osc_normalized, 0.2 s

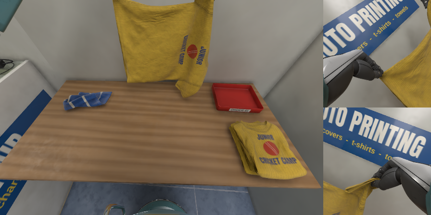R 694 -179 534, 49 38 -78, 86 -7 50, 0, tips 14 39 125, 22 49 125, 4 46 125. L 716 162 493, 49 -22 -84, -77 34 -54, 0, tips 14 -46 124, 22 -48 125, 4 -45 124. Base. Head 0 50. Camera 139 0 578, 64 0 -77, 0 -100 0

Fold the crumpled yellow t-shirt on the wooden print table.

[0.014, -0.102, -0.018, 0.000, 0.000, -0.046, 1.00, 0.000, 0.000, 0.000, 0.000, 0.000, 0.000, 0.000, 0.000, 0.000, 0.059, -0.103, 0.076, -0.012, -0.019, -0.041, 1.00, 0.000, 0.000, 0.000, 0.000, 0.000, 0.000, 0.000, 0.000, 0.000, 0.000, 0.000, 0.000, 0.000, 0.000]
